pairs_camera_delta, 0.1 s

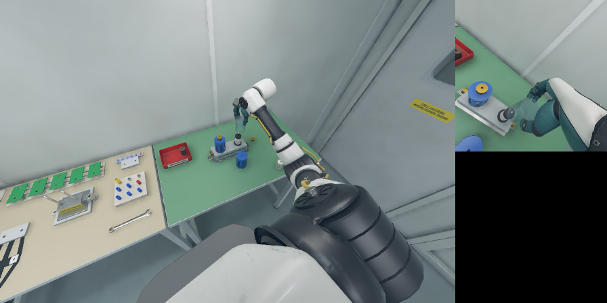R 67 -159 755, 0 64 77, -48 -67 56, 45, tips 15 16 124, 24 76 126, 7 77 125, -10 42 57, -22 41 52. Base. Head -34 50. Camera 701, 0 -64 -77

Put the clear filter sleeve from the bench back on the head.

position x=-9 y=+23 z=+29 rotation rx=+0.0 ry=+0.0 rz=+0.0 grip=-14 thumb thumb_x=+1 thumb_y=+17 thumb_z=-3 index index_x=-1 index_y=-8 index_z=-1 middle middle_x=+0 middle_y=-9 middle_z=-2 ring ring_x=+0 ring_y=+0 ring_z=+0 little little_x=+0 little_y=+1 little_z=-1 | base forward=+0 left=+0 turn_left=+0.0
